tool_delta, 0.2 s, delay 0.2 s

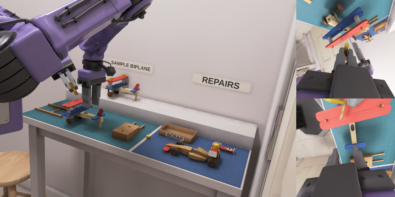R -172 303 884, 0 100 -1, 46 1 89, 38. L -259 271 958, 60 60 -52, 80 -49 36, 10. Base. Camera 409, 3 29 96, 99 -10 0

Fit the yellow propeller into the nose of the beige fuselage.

R533529519499501500500 L521475479498492460490 B500500500
